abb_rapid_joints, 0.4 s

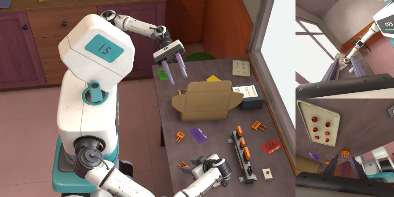R joints 67 30 -76 73 112 -85 -91, 443 -68 808, -40 52 -76, -78 -62 0, 51. L joints 85 85 -74 123 -12 42 -101, 393 130 1168, 21 -97 -8, -85 -15 -50, 50. Torso joints 311. Base. Camera 258 -986 2339, 1 65 -76, 100 -2 -1
T_ROB_R: MoveAbsJ [67.3,30.3,-76.4,72.6,111.9,-85.2,-91.2], vmax, fine, tool0;
T_ROB_R: g_MoveTo 50.9;
T_ROB_L: MoveAbsJ [85.1,85.4,-74.1,123.2,-11.8,41.8,-100.8], vmax, fine, tool0;
T_ROB_L: g_MoveTo 50.2;
Set_torso [311.2];
Set_base [0.0,0.0,0.0];

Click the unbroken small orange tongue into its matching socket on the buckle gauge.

T_ROB_R: MoveAbsJ [66.1,29.8,-76.6,72.3,111.1,-84.2,-91.6], vmax, fine, tool0;
